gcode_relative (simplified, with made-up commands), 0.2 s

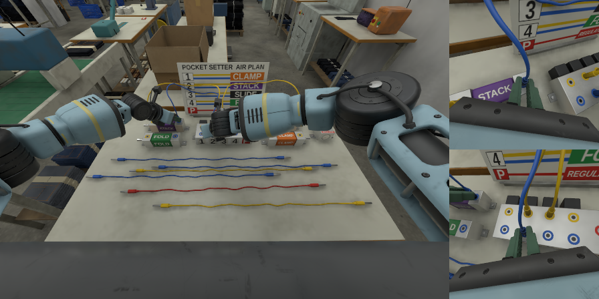R 634 49 872, 62 22 -76, 34 -94 0, 11. L 715 218 870, 58 -34 -74, -50 -87 0, 11. Base. Head 0 52. Camera 176 0 1335, 61 0 -79, 0 -100 0

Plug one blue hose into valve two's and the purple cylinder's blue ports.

T1 G91 G1 X0.0 Y0.0 Z0.0 A-0.1 B-0.3 C0.0 S27.8
T2 G91 G1 X0.0 Y0.0 Z0.0 A0.1 B-0.3 C0.0 S28.4
